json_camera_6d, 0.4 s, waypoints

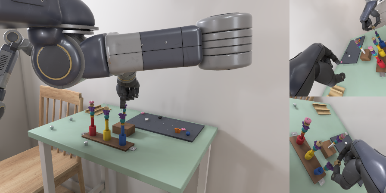R -76 41 764, -2 96 28, 0 -28 96, 4, tips 18 33 106, 18 59 108, 6 45 63, -10 43 55, -22 42 51. L -344 -97 907, 41 87 28, -91 42 3, 14, tips 15 -27 125, 15 -68 126, 6 -44 74, -10 -40 66, -22 -39 60. Base. Camera 391, 2 -97 -26
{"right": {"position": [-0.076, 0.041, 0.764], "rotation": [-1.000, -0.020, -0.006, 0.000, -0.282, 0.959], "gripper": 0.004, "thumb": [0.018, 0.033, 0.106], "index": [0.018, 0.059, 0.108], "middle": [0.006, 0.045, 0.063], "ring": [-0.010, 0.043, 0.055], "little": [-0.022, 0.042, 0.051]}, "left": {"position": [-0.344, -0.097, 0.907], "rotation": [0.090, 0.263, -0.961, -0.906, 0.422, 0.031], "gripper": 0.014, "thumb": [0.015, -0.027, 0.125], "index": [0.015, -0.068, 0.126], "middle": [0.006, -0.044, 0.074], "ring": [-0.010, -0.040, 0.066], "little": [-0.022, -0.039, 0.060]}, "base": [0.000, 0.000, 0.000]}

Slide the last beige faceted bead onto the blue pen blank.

{"right": {"position": [-0.077, 0.065, 0.771], "rotation": [-1.000, -0.018, -0.006, -0.001, -0.284, 0.959], "gripper": 0.000, "thumb": [0.018, 0.037, 0.104], "index": [0.019, 0.052, 0.104], "middle": [0.006, 0.044, 0.062], "ring": [-0.010, 0.043, 0.055], "little": [-0.021, 0.042, 0.051]}, "left": {"position": [-0.344, -0.097, 0.907], "rotation": [0.090, 0.263, -0.961, -0.906, 0.421, 0.031], "gripper": 0.014, "thumb": [0.015, -0.027, 0.125], "index": [0.015, -0.067, 0.125], "middle": [0.006, -0.043, 0.074], "ring": [-0.010, -0.040, 0.066], "little": [-0.021, -0.039, 0.060]}, "base": [0.000, 0.000, 0.000]}
